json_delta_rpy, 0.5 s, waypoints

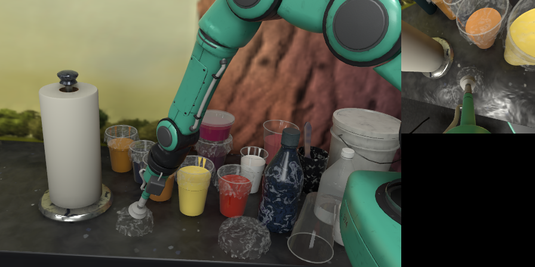R 473 -374 48, 32 -30 -90, -95 -11 -31, 0. Camera 363 390 595, -3 -91 -40, -100 0 7

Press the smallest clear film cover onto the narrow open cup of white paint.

{"arm": {"position": {"x": 5.6, "y": -4.7, "z": -7.2}, "rotation": {"roll": -0.2, "pitch": -0.2, "yaw": 0.0}}}
